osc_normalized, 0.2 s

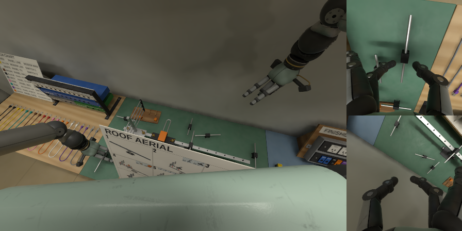R 470 -436 415, 0 0 -100, -32 95 0, 26, tips 0 -23 145, 23 102 129, 0 21 146, -23 102 129. L 357 415 71, -2 -6 -100, 30 95 -6, 36, tips 0 28 145, 23 -100 132, 0 -26 147, -23 -102 129. Base. Camera 122 -5 847, 52 -4 -85, -7 -100 0

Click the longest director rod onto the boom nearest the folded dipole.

[0.000, 0.000, 0.000, 0.000, 0.000, 0.000, 0.59, 0.000, 0.000, 0.000, 0.000, 0.000, 0.000, 0.000, 0.000, 0.000, 0.000, 0.000, 0.000, 0.006, 0.000, -0.079, -0.013, 0.002, -0.039, 0.52, 0.000, -0.015, -0.006, 0.000, 0.002, 0.008, 0.000, 0.023, -0.006, 0.000, 0.000, 0.007, 0.000, 0.000, 0.000]
